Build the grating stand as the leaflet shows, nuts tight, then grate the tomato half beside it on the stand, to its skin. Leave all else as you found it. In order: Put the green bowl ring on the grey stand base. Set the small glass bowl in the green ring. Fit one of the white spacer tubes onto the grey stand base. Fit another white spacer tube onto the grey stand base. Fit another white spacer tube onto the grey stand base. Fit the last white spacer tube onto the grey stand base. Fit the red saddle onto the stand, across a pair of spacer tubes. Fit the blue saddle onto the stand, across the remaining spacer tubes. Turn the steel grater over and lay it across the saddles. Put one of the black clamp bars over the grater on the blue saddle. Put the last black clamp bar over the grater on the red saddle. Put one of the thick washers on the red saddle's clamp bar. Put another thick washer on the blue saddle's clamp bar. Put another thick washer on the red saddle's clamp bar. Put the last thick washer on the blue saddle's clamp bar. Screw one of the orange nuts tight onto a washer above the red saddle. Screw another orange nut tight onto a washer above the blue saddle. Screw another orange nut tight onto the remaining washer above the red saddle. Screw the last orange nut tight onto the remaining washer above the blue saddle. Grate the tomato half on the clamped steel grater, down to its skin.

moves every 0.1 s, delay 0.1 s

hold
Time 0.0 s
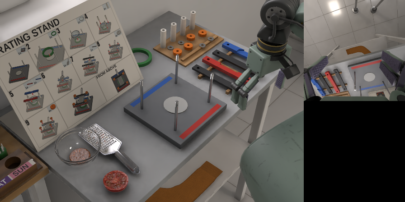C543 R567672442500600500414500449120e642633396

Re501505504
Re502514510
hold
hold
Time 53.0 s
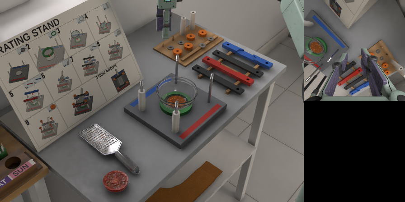C543 R512676526500600499489501599034e599639527

R518508551
R518511549
R517513549
R517515549
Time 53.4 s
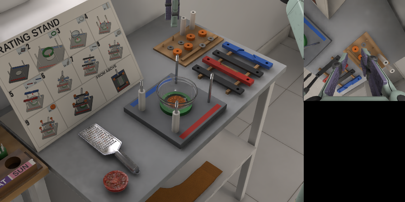C543 R519680547500600499490501599034e605643529

R517517549
R516518546
R515518542
R512515535
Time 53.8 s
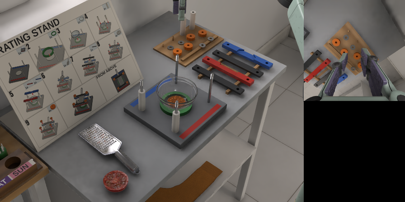C543 R526688566500600499490501599034e606647530

R509512527
R505507516
R502503506
R500500501
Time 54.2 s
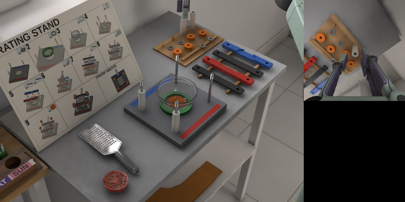C543 R529691574500600499490501599034e605649530

hold
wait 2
R500504500
R500510500
R500516501
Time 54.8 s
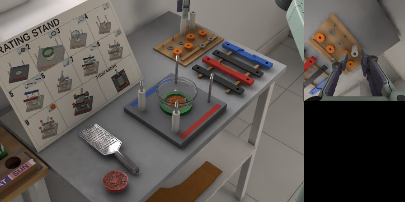C543 R529692574500600500490500599034e606649530

R500518501
R500516500
R500512500
R500507500
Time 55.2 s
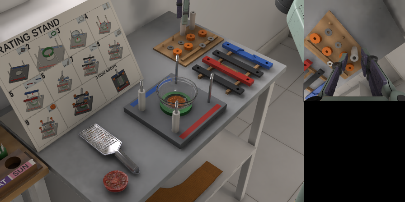C543 R529698575500600500490500599033e606652531

hold
hold
R500500500500500500466
hold
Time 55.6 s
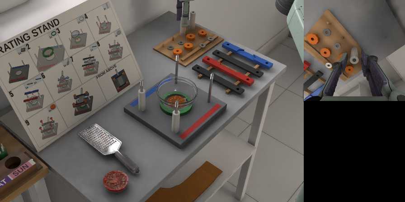C543 R529700575500600500490500599033e607653531

hold
hold
hold
hold
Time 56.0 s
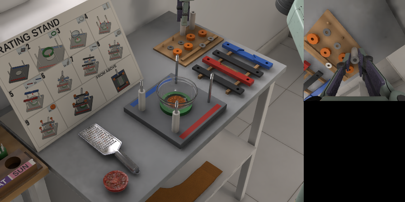C543 R529700575500600500490500599018e607653531

hold
hold
hold
hold
